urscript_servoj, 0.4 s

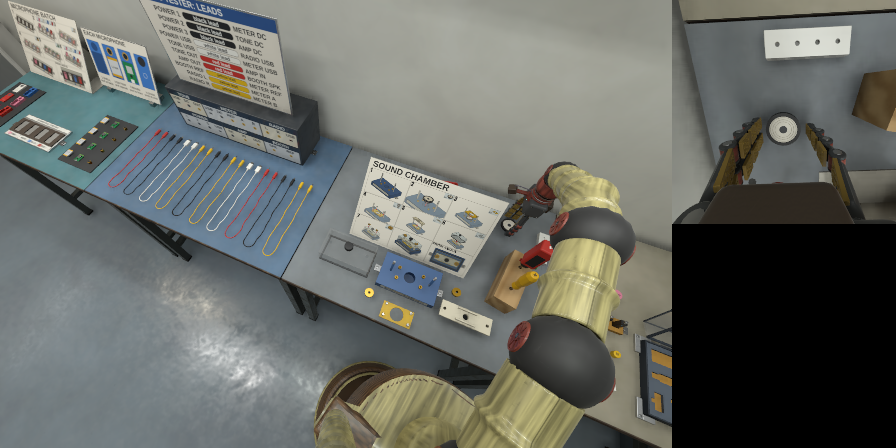R joints -3 64 19 44 0 53 80, 822 44 39, 0 0 -100, -97 -23 0, 70. Torso joints 314. Base. Camera 35 232 987, 37 29 -88, 61 -79 0
servoj([-0.0535, 1.1097, 0.3257, 0.7696, 0.0014, 0.9265, 1.3900])
rq_move(120)
set_torso([0.314])
set_base([0.000, 0.000, 0.0000])

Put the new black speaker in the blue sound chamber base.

servoj([-0.0534, 1.1125, 0.3250, 0.7679, 0.0003, 0.9276, 1.3905])
rq_move(166)
